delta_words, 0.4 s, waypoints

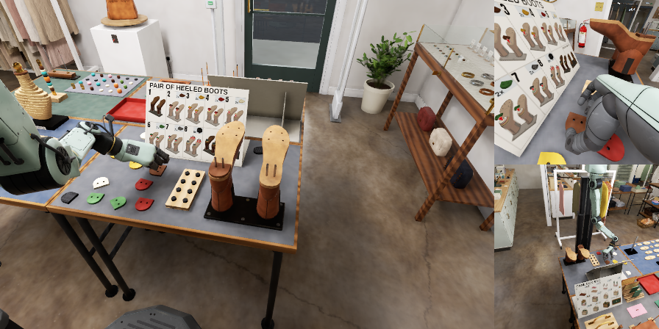R -351 665 798, 9 87 49, 99 -1 -17, 38, tips 20 17 139, 20 96 140, 8 53 89, -13 48 79. Base. Camera 714, 0 65 76, 100 -1 0

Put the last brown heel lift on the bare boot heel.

R left 1 down 46 near 1 tipaway 0 close 1t500501498i500499498m500500499r500500500 B500500500
